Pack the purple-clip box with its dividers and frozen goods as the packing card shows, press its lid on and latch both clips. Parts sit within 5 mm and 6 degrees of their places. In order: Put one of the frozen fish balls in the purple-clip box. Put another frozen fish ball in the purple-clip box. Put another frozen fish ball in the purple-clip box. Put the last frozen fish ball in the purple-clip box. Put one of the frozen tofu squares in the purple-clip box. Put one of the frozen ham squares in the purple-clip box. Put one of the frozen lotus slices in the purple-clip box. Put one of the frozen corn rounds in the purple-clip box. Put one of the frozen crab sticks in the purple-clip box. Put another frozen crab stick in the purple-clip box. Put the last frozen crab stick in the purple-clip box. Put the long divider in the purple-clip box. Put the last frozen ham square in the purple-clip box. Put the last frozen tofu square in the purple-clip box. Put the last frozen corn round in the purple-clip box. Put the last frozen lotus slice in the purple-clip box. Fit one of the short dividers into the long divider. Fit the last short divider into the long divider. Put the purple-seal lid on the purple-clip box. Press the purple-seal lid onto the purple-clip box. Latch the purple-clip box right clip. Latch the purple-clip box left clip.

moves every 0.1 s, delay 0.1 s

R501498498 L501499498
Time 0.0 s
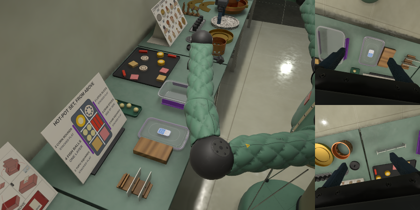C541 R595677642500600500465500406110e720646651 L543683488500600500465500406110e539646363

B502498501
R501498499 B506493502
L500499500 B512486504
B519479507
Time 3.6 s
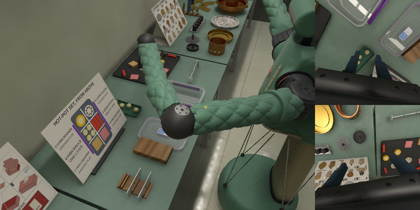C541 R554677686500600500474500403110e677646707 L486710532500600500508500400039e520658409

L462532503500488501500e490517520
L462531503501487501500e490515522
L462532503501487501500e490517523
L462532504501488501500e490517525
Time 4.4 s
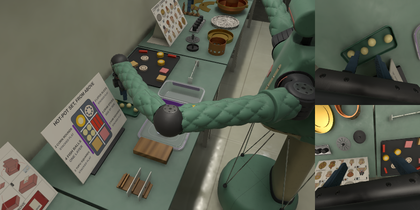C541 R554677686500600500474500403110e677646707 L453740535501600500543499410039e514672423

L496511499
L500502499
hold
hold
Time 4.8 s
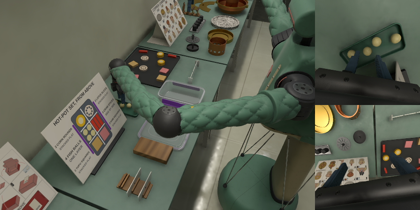C541 R554676686500600500474500403110e677646707 L451744536500600500546500411039e513675425

L500499499
hold
hold
L501497498
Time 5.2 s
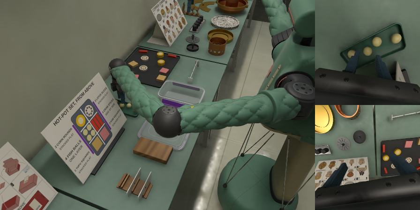C541 R554677686500600500474500403110e677646707 L450744536500600500546500411039e513675425

hold
hold
hold
L500508498
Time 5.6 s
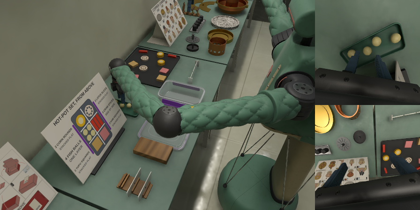C541 R554677686500600500474500403110e677646707 L450744535500600500546500411039e513675425

L499516498
L499517498
L500515498
L502514498
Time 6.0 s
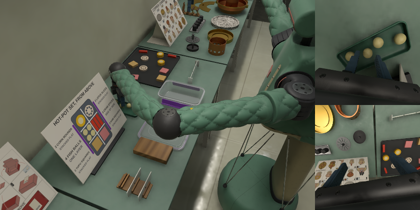C541 R554677686500600500474500403110e677646707 L450750535500600500546500411039e513677425

L502511499
L501505499
hold
hold
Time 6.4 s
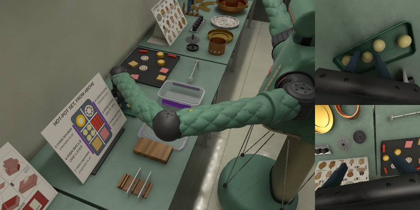C541 R554677686500600500474500403110e677646707 L450755535500600500546500411039e513680426

L501499499500500500484
hold
hold
hold
L500493499
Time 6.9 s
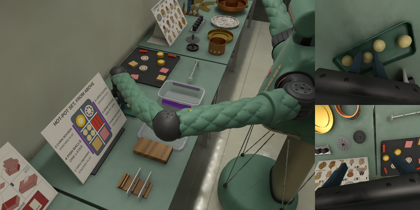C541 R554677686500600500474500403110e677646707 L450755535500600500546500411026e513680426

L500485499500500500497
L503473499
L509461500500498500500
L520460500500495500500
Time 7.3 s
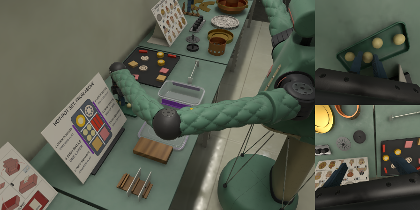C541 R554677686500600500474500403110e677646707 L451747535500600500546500411026e513678425

L536471501500491500500e503487492
L547482501500487500500e503491491
L552488502500486499500e503493492
L554492502500485499500
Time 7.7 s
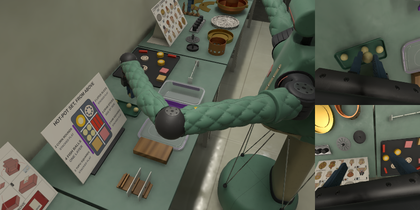C541 R554676686500600500474500403110e677646708 L467736536499600500559500419026e515670419

L555493503500485499500
L554492502500485500500
L554492502500486500500
L555492503500486499500e500495501
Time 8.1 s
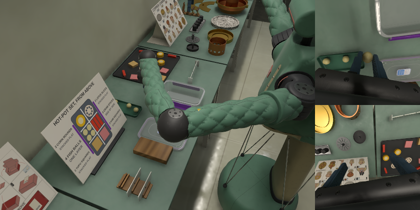C541 R554677686500600500474500403110e677646707 L490733537499600500575501434026e517668414

L554492503500485499500e500493501
L553492502500485499500e499496504
L553493502500486499500e499496504
L545497502500488499500
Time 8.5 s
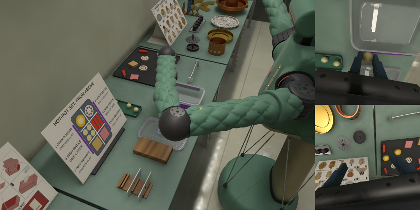C541 R554676686500600500474500403110e677646707 L514729538500600500588500453026e518664412

L531506501500492499500
L517508500500496499500
L507506499500498500500
L502501499
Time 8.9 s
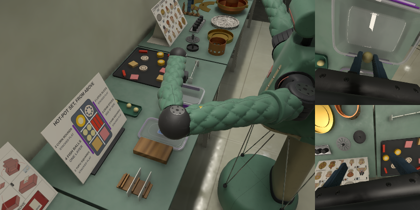C541 R554677686500600500474500403110e677646707 L525732539500600500593500462026e518664414

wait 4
L501498499
hold
hold
hold
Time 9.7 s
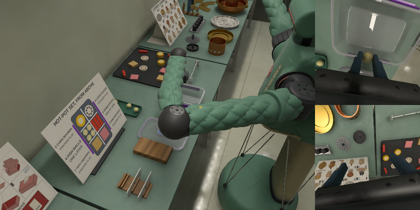C541 R554677686500600500474500403110e677646707 L526732539500600500593500462026e517664414

L501510499
L501521499
L501530499
L501534500501500500500
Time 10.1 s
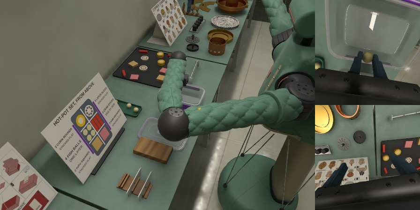C541 R554677686500600500474500403110e677646707 L526738539500600499593500462026e517667414

L501530500e497517505
L501525499e497512507
L501519499
L501515499
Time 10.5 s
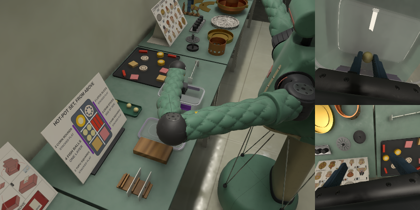C541 R554676686500600500474500403110e677646707 L526751540500600500593500462026e516674415

L501510498
L500501499500500500505
hold
hold
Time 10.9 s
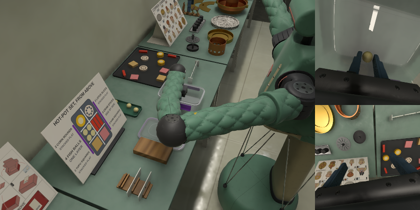C541 R554677686500600500474500403110e677645707 L526755539500600500593500462031e516676416

hold
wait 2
L500487499
L500475499
L501462499
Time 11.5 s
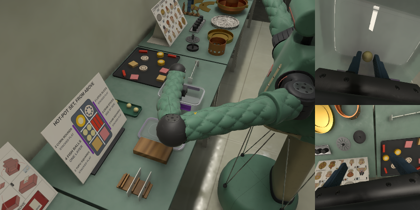C541 R554677686500600500474500403110e677645707 L526753539500600500593500462031e516675415

L500455499
L489454499e502478500
L477463497500500500515e502483500
L463481496e501494500
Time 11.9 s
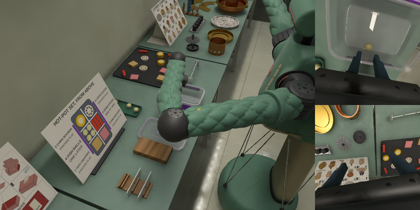C541 R554677686500600500474500403110e677646707 L524735539500600500593500462031e517666414

L453499496e499503501
L449508496
L449508496500501500500
L450508496
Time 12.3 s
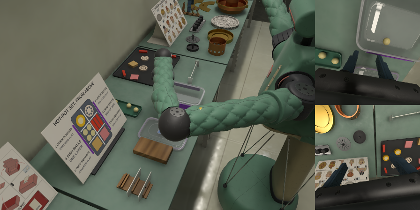C541 R554677686500600500474500403110e677646707 L504732538501600500593499462046e518666413

L452509496
L452509496e495507512
L450509496
L450508497
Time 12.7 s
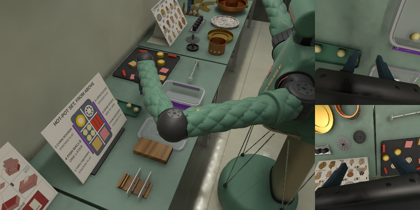C541 R554677686500600500474500403110e677646707 L482737537501600500592499462046e516669416

L453510496
L466513497
L481515498
L493510499
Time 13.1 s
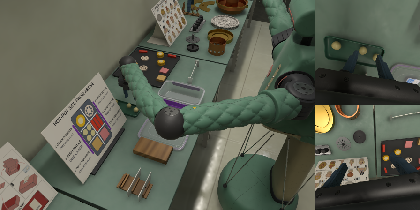C541 R554677686500600500474500403110e677646707 L463742536501600500592499462046e514672421

L499502499500501501500
hold
L501499499
hold
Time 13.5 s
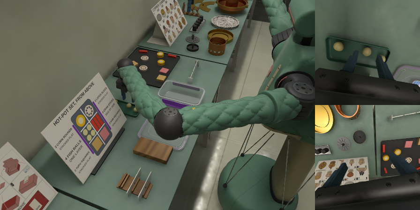C541 R554676686500600500474500403110e677646707 L461744536500600500592499461046e514674422

hold
L501507499
L501514499
L501516499
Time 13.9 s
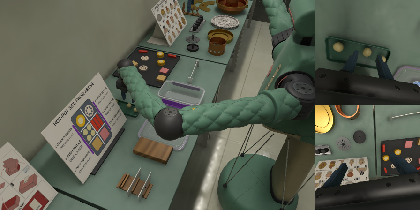C541 R554677686500600500474500403110e677646707 L461746536500600500592500461046e514675422

L501514499
L501513499e498508507
L501511499e498507507
Le498506507
